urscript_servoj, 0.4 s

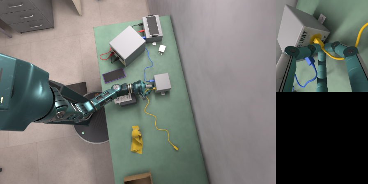R joints -55 -6 82 67 29 117, 407 301 45, 65 35 -67, -59 -32 -74, 5, tips 0 -12 151, 12 7 152, -5 3 151. Torso joints 757. Base. Camera 414 23 1253, -6 18 -98, 95 32 0
servoj([-0.9651, -0.1115, 1.4227, 1.1766, 0.5099, 2.0382])
rq_move(247)
set_thumb([0.000, -0.012, 0.151])
set_index([0.012, 0.007, 0.152])
set_middle([-0.005, 0.003, 0.151])
set_torso([0.757])
set_base([0.000, 0.000, 0.0000])

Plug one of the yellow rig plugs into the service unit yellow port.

servoj([-0.9531, -0.0840, 1.3860, 1.1450, 0.5072, 2.0718])
rq_move(239)
set_thumb([0.000, 0.005, 0.141])
set_index([-0.013, -0.008, 0.135])
set_middle([0.018, -0.010, 0.133])
set_base([0.000, 0.000, -0.0003])
